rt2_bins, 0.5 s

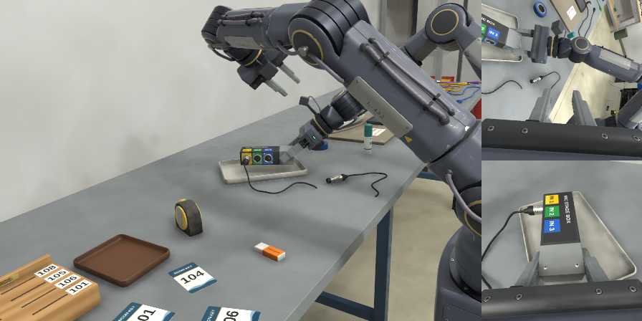R 697 -75 852, 61 49 -62, 62 -78 0, 56. L 576 44 1081, -13 -77 -62, -56 -46 69, 32. Camera -72 819 1229, 70 -65 -31, -70 -72 -7

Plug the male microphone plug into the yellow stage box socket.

0 138 129 122 127 127 131 149 128 128 128 128 128 128 181
